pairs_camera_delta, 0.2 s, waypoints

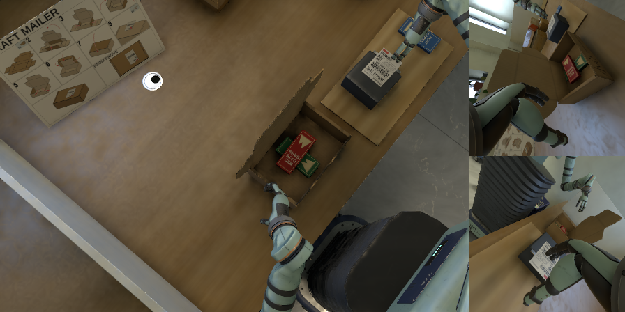R 481 -305 1394, -1 22 98, -64 75 -17, 75, tips 12 -5 105, 18 83 105, 3 83 106. L 82 125 1248, -41 6 91, -20 97 -16, 66, tips 12 -1 105, 18 -79 105, 3 -79 105. Base. Camera 1422, 0 -21 -98

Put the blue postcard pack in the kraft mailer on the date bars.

R: position x=-1 y=+0 z=-1 rotation rx=-0.2 ry=-0.1 rz=+0.2 grip=-1 thumb thumb_x=+0 thumb_y=+0 thumb_z=+0 index index_x=+0 index_y=-1 index_z=+0 middle middle_x=+0 middle_y=-1 middle_z=+0 | L: position x=-1 y=+0 z=+0 rotation rx=-0.1 ry=-0.1 rz=+0.0 grip=+1 thumb thumb_x=+0 thumb_y=+0 thumb_z=+0 index index_x=+0 index_y=+0 index_z=+0 middle middle_x=+0 middle_y=+0 middle_z=+0 | base forward=-1 left=-26 turn_left=+0.0
